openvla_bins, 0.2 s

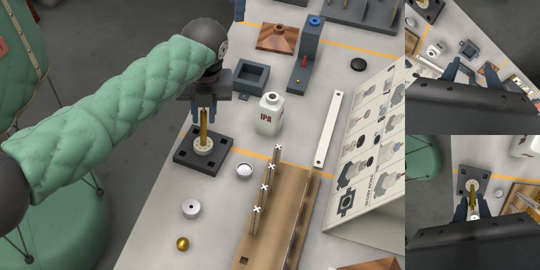R 2 -39 1238, 0 63 78, 100 0 0, 23. L 75 -282 1288, 0 62 78, -14 -77 62, 56. Camera 1873, 0 -62 -78

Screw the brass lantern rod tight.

127 128 128 128 77 64 54 128 128 128 128 128 128 131
